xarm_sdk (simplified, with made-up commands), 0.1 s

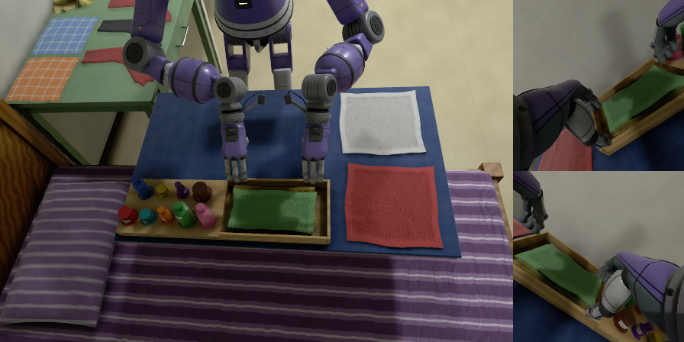R 542 31 122, 18 1 -98, 98 6 18, 59, tips 15 10 124, 21 84 126, 4 84 125, -13 85 122. L 541 218 122, 17 -1 -99, -98 4 -17, 59, tips 15 -10 125, 21 -84 125, 4 -84 125, -13 -84 122. Base. Camera 1056 237 992, -50 -17 -85, -10 99 -13
right.set_servo_cartesian([541.5, 30.6, 121.6, 169.8, -0.1, 93.3])
right.set_gripper_position(525)
right.move_thumb(14.7, 9.9, 124.3)
right.move_index(20.9, 84.2, 125.5)
right.move_middle(4.0, 84.2, 125.1)
right.move_ring(-12.8, 84.8, 122.0)
left.set_servo_cartesian([541.4, 218.2, 122.3, -170.3, 0.0, -92.5])
left.set_gripper_position(523)
left.move_thumb(14.6, -9.8, 124.5)
left.move_index(21.3, -83.7, 125.4)
left.move_middle(4.0, -83.8, 125.3)
left.move_ring(-12.8, -84.4, 121.8)
base.move(0.0, 0.0, 0.0)

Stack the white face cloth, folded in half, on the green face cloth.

right.set_servo_cartesian([505.8, 37.1, 118.5, 171.4, -0.1, 93.2])
right.set_gripper_position(531)
right.move_thumb(14.8, 9.5, 124.3)
right.move_index(20.9, 84.6, 125.5)
right.move_middle(4.0, 84.5, 125.1)
right.move_ring(-12.8, 85.1, 122.0)
left.set_servo_cartesian([504.9, 225.3, 119.1, -171.7, 0.0, -92.5])
left.set_gripper_position(529)
left.move_thumb(14.7, -9.5, 124.5)
left.move_index(21.3, -84.0, 125.4)
left.move_middle(4.0, -84.1, 125.3)
left.move_ring(-12.8, -84.7, 121.8)
base.move(0.0, 0.2, 0.0)
